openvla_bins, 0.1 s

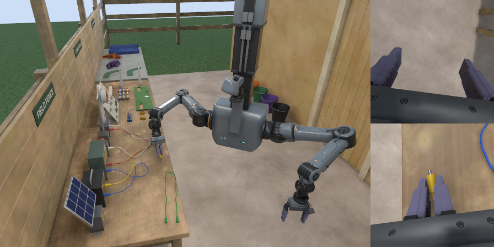R -173 211 1799, 19 98 -9, -95 16 -27, 13. L 560 495 1351, -11 91 40, -99 -10 -4, 94. Base. Camera 1127, 0 -87 -50

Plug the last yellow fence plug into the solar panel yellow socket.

127 126 124 127 132 130 1 128 128 128 128 128 128 255 128 128 128
